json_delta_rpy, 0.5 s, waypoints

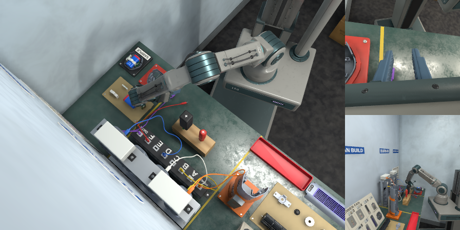R 275 -325 70, -64 44 -63, 30 90 32, 30. Camera 804 -52 1351, -30 -17 -94, -37 93 -5

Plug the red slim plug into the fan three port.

{"arm": {"position": {"x": 44.0, "y": 11.3, "z": -2.8}, "rotation": {"roll": -11.0, "pitch": 15.8, "yaw": -31.7}, "grip": 0.30}}
